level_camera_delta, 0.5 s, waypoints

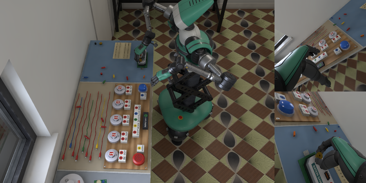R -27 1496 1581, 0 100 -1, -83 0 -55, 17, tips 16 31 124, 24 62 126, 8 64 126, -10 43 56, -22 42 51. L 113 1319 1175, 0 100 0, 100 0 -5, 96, tips 15 12 123, 21 -106 124, 4 -106 125, -13 -107 122, -28 -104 102. Base. Camera 1563, -3 77 64, 100 4 0

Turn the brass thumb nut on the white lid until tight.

R500500499499500500485t504531487i497483494m498481491r500500500l500500500 L500500501 B500500500
